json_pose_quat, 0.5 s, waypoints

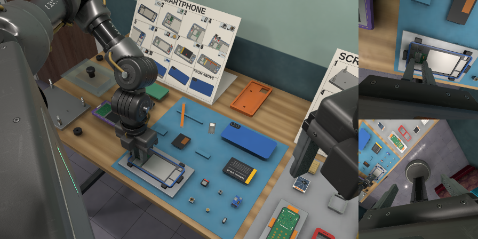R 375 -95 482, 0 0 -100, 0 -100 0, 110. L 296 394 35, 1 0 -100, 50 -87 0, 20. Base. Camera 162 -170 787, 29 62 -73, 90 -43 -1
{"right": {"position": [0.375, -0.095, 0.482], "rotation": [0.000, -1.000, 0.000, 0.000], "gripper": 0.110}, "left": {"position": [0.296, 0.394, 0.035], "rotation": [0.001, -0.966, -0.258, -0.003], "gripper": 0.020}, "base": [0.000, 0.000, 0.000]}

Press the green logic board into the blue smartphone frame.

{"right": {"position": [0.375, -0.096, 0.482]}, "left": {"position": [0.295, 0.394, 0.041], "rotation": [0.000, -0.966, -0.259, -0.002], "gripper": 0.040}}
